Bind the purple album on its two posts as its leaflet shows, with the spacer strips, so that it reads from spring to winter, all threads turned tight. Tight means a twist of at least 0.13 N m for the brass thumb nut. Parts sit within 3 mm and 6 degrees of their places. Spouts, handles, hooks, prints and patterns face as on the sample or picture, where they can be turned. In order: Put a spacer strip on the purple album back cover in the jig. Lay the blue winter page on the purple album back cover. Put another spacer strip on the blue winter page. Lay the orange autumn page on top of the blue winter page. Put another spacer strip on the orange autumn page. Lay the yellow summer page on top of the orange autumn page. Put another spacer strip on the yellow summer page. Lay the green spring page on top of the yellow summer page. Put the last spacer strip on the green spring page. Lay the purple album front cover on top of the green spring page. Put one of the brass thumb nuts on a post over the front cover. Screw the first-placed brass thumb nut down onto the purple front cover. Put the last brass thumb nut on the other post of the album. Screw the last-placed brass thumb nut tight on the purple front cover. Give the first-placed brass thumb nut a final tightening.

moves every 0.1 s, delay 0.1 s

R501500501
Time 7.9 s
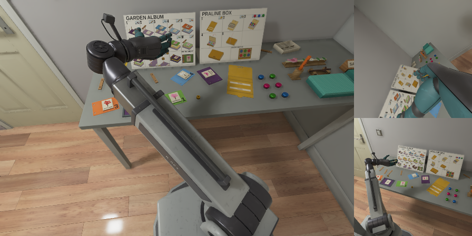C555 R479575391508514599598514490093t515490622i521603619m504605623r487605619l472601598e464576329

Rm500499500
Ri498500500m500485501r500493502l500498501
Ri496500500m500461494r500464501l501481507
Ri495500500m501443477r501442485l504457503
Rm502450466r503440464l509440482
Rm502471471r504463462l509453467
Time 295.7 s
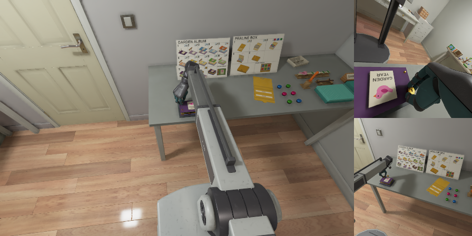C555 R507699422500600499437500423012t516533622i523559622m506561623r492529572l483530563e525643423

R500501500501502500500t501521492r500499496l501500496
R500501500501506500500r500499496
R500501501500512500500t501522491m500486494r500499496l500500498
R500501501500519500500t502525489i498489497m499485493r500500496l500500498
R500501501500523501500t503528487i498488496m499483492
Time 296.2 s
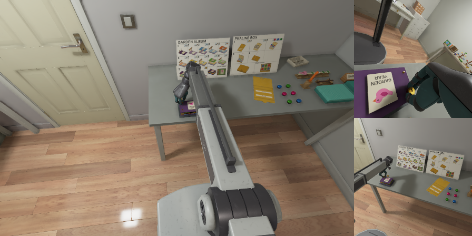C555 R507699422501600500425500434012t514533622i523558622m507561623r492528566l483530558e528643420

R500501501500524501500t504529486i498487496l500501499
R500501502500523500500i498489496m499482491r499501498
R500501502500520500500r499501498
R500501502501513500500
Rt509529486i498492497m497481491
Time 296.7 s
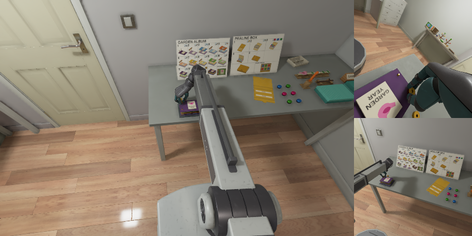C555 R507699422500600500407500464010t510533622i523555621m508562623r492529564l483531556e534643413

hold
hold
hold
R500502502500508500500t512536480i498489496m499476487
R500502502500516500500t512537479i498488496
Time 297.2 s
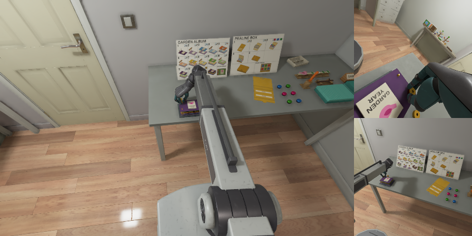C555 R507698422500600500405500468010t511533622i522554621m506562624r492529564l483531556e534643411

R500502502500520500500t513538478m499475486
R500502502500519500500
R501502502500513500500
R501502502
Rt516537478i498490496
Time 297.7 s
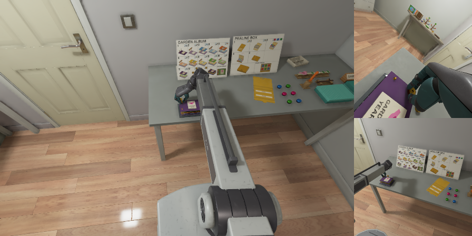C555 R507699422500600500400500491008t509534621i523553621m505562624r492529564l483531556e536643405

hold
Rt513529486i498492497m500480490r500500499
R500501502500498500500t505510497i499497499m500493497
R500500502500496500500t500499500i499500500m501500500r499500500
R500500502500494500500m501501500r499500500
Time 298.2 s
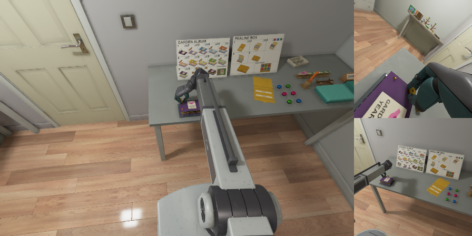C555 R507698423500600500401500489010t508533621i523554621m505563624r492529564l483531556e536643406

R500500501500493500500t500499500i500501500m500501500r500500499
R501500501500493500500i500501500r500500499
R501500502500494500500t501498500i500503501m500503500
R500500501500495500500t503495500i500508502m500506499r500500503l500500502
R500500501t504493500i500514501m501508499r500501506l500500508
